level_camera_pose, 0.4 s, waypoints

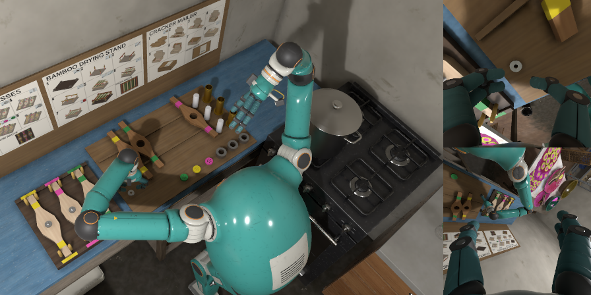R 172 964 743, -53 75 -41, -6 -51 -86, 126, tips 0 -75 146, 12 74 147, -12 74 147. L -163 1540 779, 0 100 -1, 100 0 8, 37, tips 0 28 129, 12 -26 131, -12 -26 131. Base. Camera 1600, 11 83 54, 99 -13 0
R543741436447575459494449414126t500500500i500500500m500500500 L459885445500600499600500508037t500500500i500500500m500500500 B500500500

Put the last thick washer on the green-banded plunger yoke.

L459898445500600499600500508037m500501500
